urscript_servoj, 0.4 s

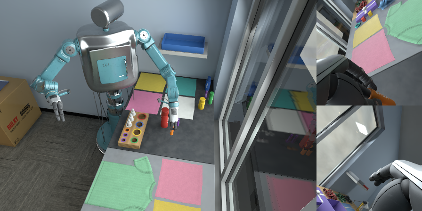R joints 14 50 2 122 26 -40 29, 558 -350 383, 74 7 -67, 66 6 74, 96, tips 15 -12 123, 21 106 124, 4 106 125. L joints 41 28 -29 80 33 -66 9, 598 252 131, 0 0 -100, -98 20 0, 14, tips 15 -32 124, 21 -61 125, 4 -61 125. Torso joints 357. Base. Camera 1444 -196 1193, -68 28 -68, 36 93 2
servoj([0.2486, 0.8666, 0.0401, 2.1283, 0.4495, -0.7006, 0.4996]) # right
rq_move(0) # right
set_thumb([0.015, -0.012, 0.123]) # right
set_index([0.021, 0.106, 0.124]) # right
set_middle([0.004, 0.106, 0.125]) # right
servoj([0.7165, 0.4804, -0.5022, 1.4029, 0.5711, -1.1458, 0.1649]) # left
rq_move(217) # left
set_thumb([0.015, -0.032, 0.124]) # left
set_index([0.021, -0.061, 0.125]) # left
set_middle([0.004, -0.061, 0.125]) # left
set_torso([0.357])
set_base([0.000, 0.000, 0.0000])

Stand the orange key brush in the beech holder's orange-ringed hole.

servoj([0.6969, 0.4114, -0.5330, 1.4846, 0.4334, -1.2195, 0.3243]) # left
rq_move(254) # left
set_thumb([0.017, -0.046, 0.120]) # left
set_index([0.020, -0.053, 0.122]) # left
set_middle([0.004, -0.055, 0.123]) # left
